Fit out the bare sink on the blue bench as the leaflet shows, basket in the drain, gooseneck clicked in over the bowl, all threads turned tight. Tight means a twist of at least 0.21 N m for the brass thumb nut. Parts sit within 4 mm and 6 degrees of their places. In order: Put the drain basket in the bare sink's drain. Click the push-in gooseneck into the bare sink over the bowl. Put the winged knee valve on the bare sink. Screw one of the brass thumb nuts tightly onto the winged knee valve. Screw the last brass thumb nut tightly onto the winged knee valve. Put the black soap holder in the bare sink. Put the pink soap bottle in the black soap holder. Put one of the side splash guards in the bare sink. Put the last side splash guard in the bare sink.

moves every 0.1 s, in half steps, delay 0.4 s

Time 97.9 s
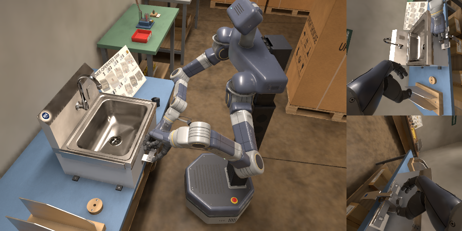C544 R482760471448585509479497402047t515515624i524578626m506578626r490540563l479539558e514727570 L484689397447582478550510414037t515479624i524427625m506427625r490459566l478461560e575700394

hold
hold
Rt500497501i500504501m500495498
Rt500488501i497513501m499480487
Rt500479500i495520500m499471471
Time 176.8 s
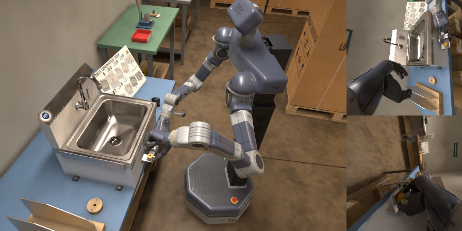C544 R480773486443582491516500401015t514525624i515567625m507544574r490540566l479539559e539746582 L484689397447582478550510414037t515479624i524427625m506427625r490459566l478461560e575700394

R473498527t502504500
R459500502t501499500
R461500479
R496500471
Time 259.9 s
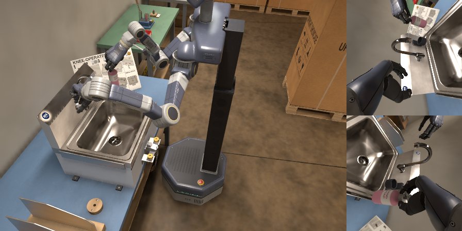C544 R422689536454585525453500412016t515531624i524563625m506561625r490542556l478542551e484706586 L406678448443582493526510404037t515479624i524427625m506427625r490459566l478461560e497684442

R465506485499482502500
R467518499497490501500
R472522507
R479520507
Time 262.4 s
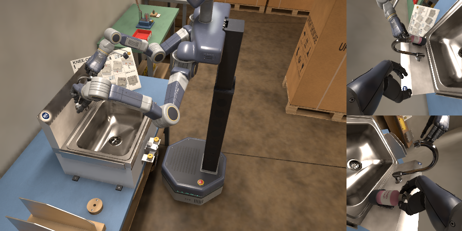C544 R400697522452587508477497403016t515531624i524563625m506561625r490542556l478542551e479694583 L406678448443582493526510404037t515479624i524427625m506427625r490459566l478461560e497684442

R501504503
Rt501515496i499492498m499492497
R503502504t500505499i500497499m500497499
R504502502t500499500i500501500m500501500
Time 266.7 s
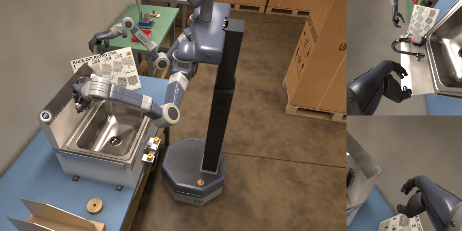C544 R394692582459588477414454477034t515522624i524571625m507572625r490540566l479539559e487718599 L406678448443582493526510404037t515479624i524427625m506427625r490459566l478461560e497684442

R486522569477528487500
R487522567477526487500
R486522565477526487500
R485524562478526485500
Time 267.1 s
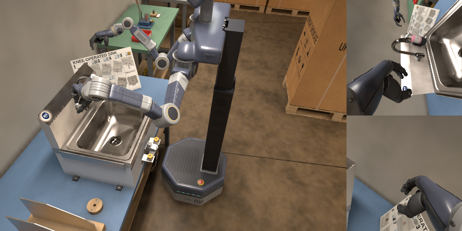C544 R390697598460586469409459504034t515522624i524571625m507572625r490540566l479539559e487719601 L406678448443582493526510404037t515479624i524427625m506427625r490459566l478461560e497684442

R487526563478526485500
R487524558478526485500
R489524555479526483500
R491526551479524483500
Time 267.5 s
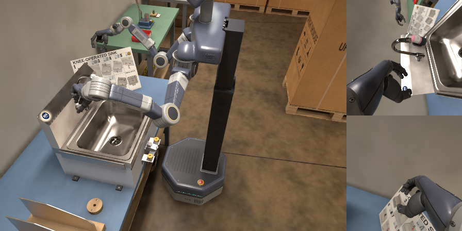C544 R387702612462584462409472529034t515522624i524571625m507572625r490540566l479539559e486717604 L406678448443582493526510404037t515479624i524427625m506427625r490459566l478461560e497684442

R492526549479524483500
R492524547478526481500
R493524546478526481500
R493526541480524481500
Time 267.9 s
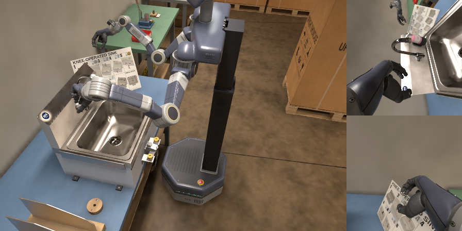C544 R383708625464582455414490551034t515522624i524571625m507572625r490540566l479539559e482714607 L406678448443582493526510404037t515479624i524427625m506427625r490459566l478461560e497684442

R495526538480524481500
R498524532480524481500
R501524525481522480500
R503524521481522480500
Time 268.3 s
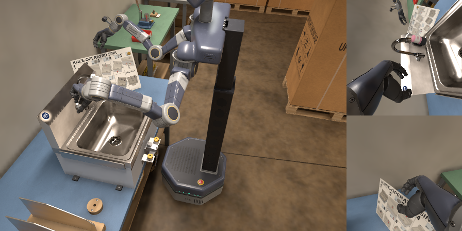C544 R381714635466578448426512566034t515522624i524571625m507572625r490540566l479539559e478709611 L406678448443582493526510404037t515479624i524427625m506427625r490459566l478461560e497684442

R502522519483520481500
R502516514486516484500
R504512511490512488500
R503506508495508493500
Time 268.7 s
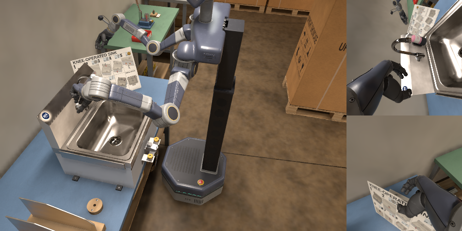C544 R380720642468574441442533574034t515522624i524571625m507572625r490540566l479539559e475703615 L406678448443582493526510404037t515479624i524427625m506427625r490459566l478461560e497684442

R503502504497502496500
hold
hold
R507512495
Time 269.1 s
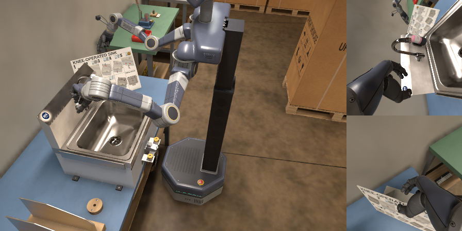C544 R380724645469571437457548576034t515522624i524571625m507572625r490540566l479539559e473698619 L406678448443582493526510404037t515479624i524427625m506427625r490459566l478461560e497684442

R511524487
R510528485
R511526486
R510522489
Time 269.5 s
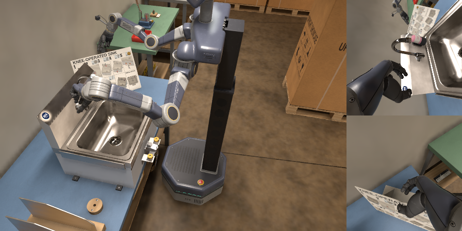C544 R380725645470571436458550576034t515522624i524571625m507572625r490540566l479539559e473697620 L406678448443582493526510404037t515479624i524427625m506427625r490459566l478461560e497684442

R509518491
R507510495
Rl500500501
hold
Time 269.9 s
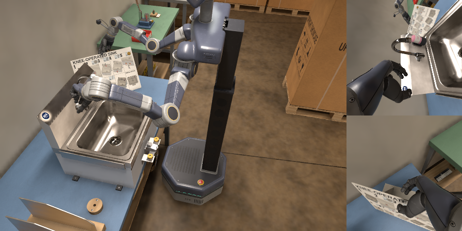C544 R381730642470571437458550576034t515522624i524571625m507572625r490540566l479539559e475703617 L406678448443582493526510404037t515479624i524427625m506427625r490459566l478461560e497684442

Rt500505500i500496500m500495500
hold
Rm500495500
Rt500504500i500496500m500495500
Rt500503500m500495500
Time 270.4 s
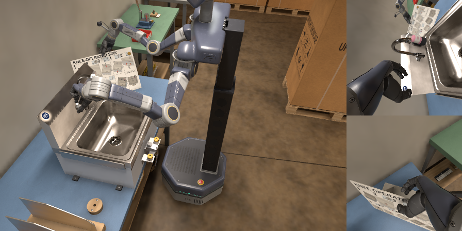C544 R382732641470571437458550576034t515522624i524571625m507572625r490540565l479539559e476704616 L407678449443582493526510404037t515479624i524427625m506427625r490459566l478461560e497684442

Rt500504500i500496500m500495500
Rt500504500i500496500m500495500
Rt500504500i500496500m500495500
Rt500504500i500496500m500495500
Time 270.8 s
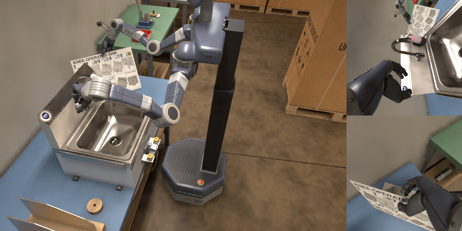C544 R382732641470571437458550576024t515527624i524567625m507566625r490540565l479539559e476704616 L406678448443582493526510404037t515479624i524427625m506427625r490459566l478461560e497684442

Rt500504500i500496500m500495500
Rt500504500i500496500m500494500
Rt500504500i500496500m500494500
Rt500504500i500496500
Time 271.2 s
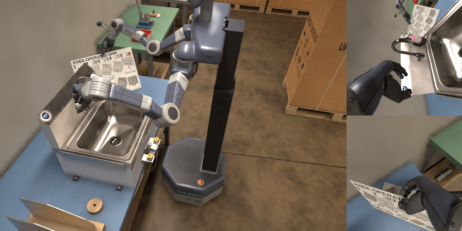C544 R382732641470571437458550576014t515532624i524562625m507560625r490540565l479539559e476704616 L406678448443582493526510404037t515479624i524427625m506427625r490459566l478461560e497684442

Rt500504500i500496500
Rt500499500i500496500m500499499
Ri500495500
Rt501509497i499498499m499495497
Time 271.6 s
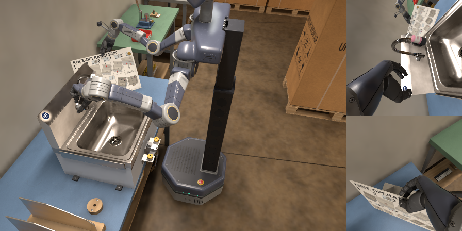C544 R382732641470571437458550576004t515536624i524558625m507553626r490540565l479539559e476704616 L407678448443582493526510404037t515479624i524427625m506427625r490459566l478461560e497684442

Rt502524491i498492496m498488494r500501498l500500498
Rt504536482i496486492m498482490r500500497
Rt505538480i496484492m498481489r500500497l501500497
Rr500500497
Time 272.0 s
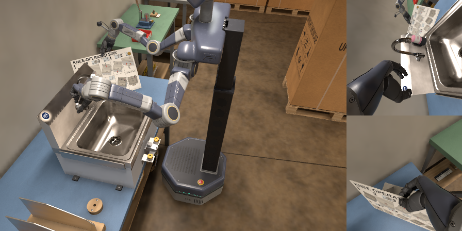C544 R382732641470571437458550576002t515536625i524553625m507553626r490540565l479539559e476704616 L407678448443582493526510404037t515479624i524427625m506427625r490459566l478461560e497684442

Rt505536480r500500497l501501498
Ri495486493l500500498
Rr500500497l500500498
hold
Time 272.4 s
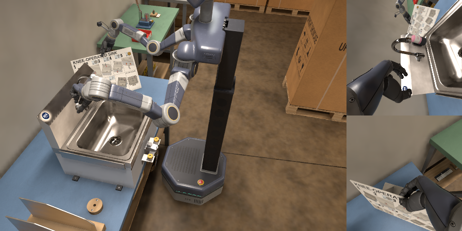C544 R382732640470571437458550576000t515539624i523551624m506551625r490540563l479539557e476704616 L407678448443582493526510404037t515479624i524427625m506427625r490459566l478461560e497684442

R505500494r500501497l500501498
R510494485
R516488477
R517484475t503530485i495489494m498484490r499501498l500501498
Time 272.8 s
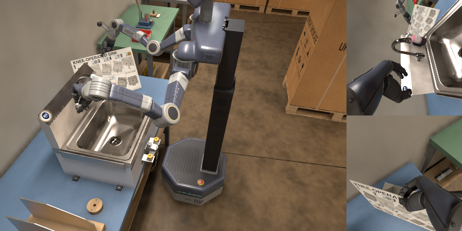C544 R382733640470571437458550576000t516539624i525551624m507551625r490540559l479540554e476704616 L407678448443582493526510404037t515479624i524427625m506427625r490459566l478461560e497684442

R519482476t502526488i496491496m498486492e503504475
R519482476t503530486i496489495m498484491r499501499
R517482479t504533483i497487494m498481489r500502499
R513478482t505536480i496485492m498480487
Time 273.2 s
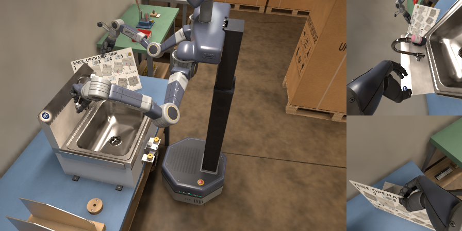C544 R384731637470571437458550576000t516539624i525551624m507551625r491541557l479541553e477706613 L406678449443582493526510404037t515479624i524427625m506427625r490459566l478461560e497684442

R511468486r500501500
R508454493i496486493
R505450498497496501500i494489494
R507454499498488499500
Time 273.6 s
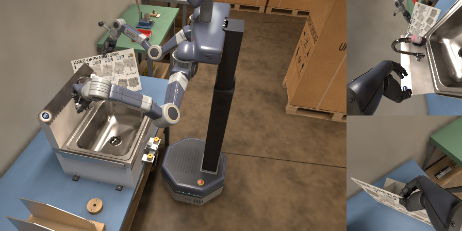C544 R387728631470571437458550576000t515539624i523551624m507551626r490543556l478542551e478708608 L406678448443582493526510404037t515479624i524427625m506427625r490459566l478461560e497684442

R514462498500480500500
R523472493500474500500
R533480487498468499500
R545482480497464501500
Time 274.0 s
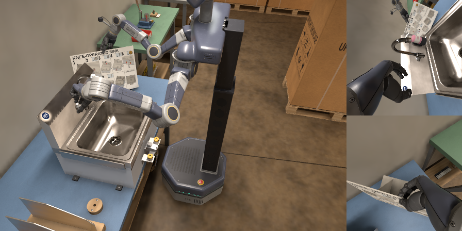C544 R388719629471571436456550575000t515539624i525549623m507552625r490543556l478542551e477705606 L406678448443582493526510404037t515479624i524427625m506427625r490459566l478461560e497684442

R552488476499464502500
R555496473500464500500
R552500476498464499500
R546504482498466499500
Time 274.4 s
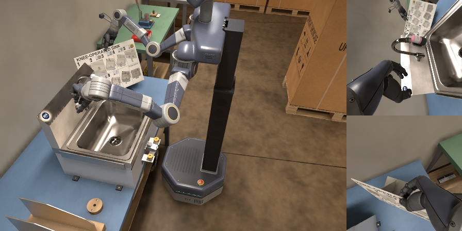C544 R394713626485571431441550564000t515539624i524550624m507551625r490543556l478542551e475703608 L406678449443582493526510404037t515479624i524427625m506427625r490459566l478461560e497684442

R535510488498472499500
R524514492498478499500
R515520496501482498500
R509526500500488500500t506537479m497480487
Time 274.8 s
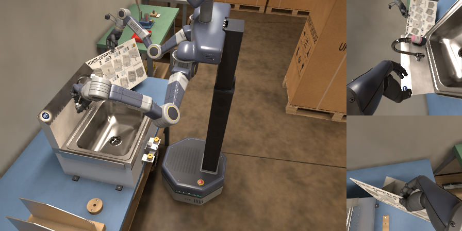C544 R406713620504571430426549545000t515539624i524550624m507551625r490543556l478542551e477706607 L406678448443582493526510404037t515479624i524427625m506427625r490459566l478461560e497684442

R506528501
R504530502
R504530502
R502528501
